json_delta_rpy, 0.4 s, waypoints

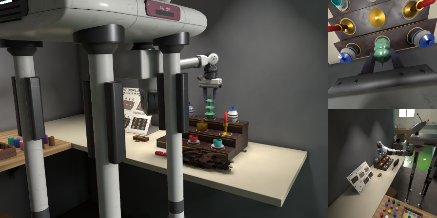R 791 55 234, 0 1 -100, 0 100 1, 41. Base. Camera -541 -583 485, 80 57 -20, 58 -82 -2

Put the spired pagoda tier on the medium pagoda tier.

{"arm": {"position": {"x": 0.1, "y": 0.1, "z": 0.0}, "rotation": {"roll": -0.1, "pitch": 0.2, "yaw": 0.0}, "grip": 0.50}, "base": {"forward": -0.1, "left": 0.2, "turn_left": 0.0}}
